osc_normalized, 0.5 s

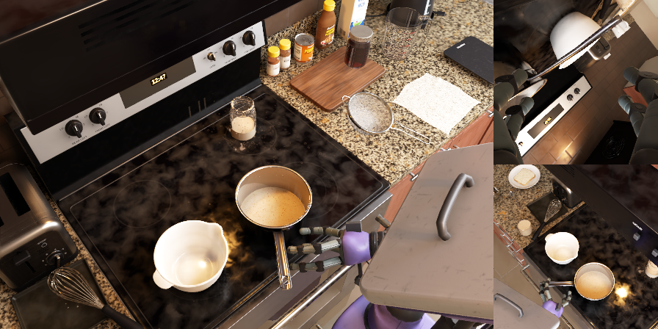R 253 244 1070, 71 64 -30, -36 69 62, 106, tips 19 -61 146, 18 61 147, -18 61 146, -18 -61 147. Camera -52 638 1975, 48 -39 -78, -64 -77 -1

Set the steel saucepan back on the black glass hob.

done
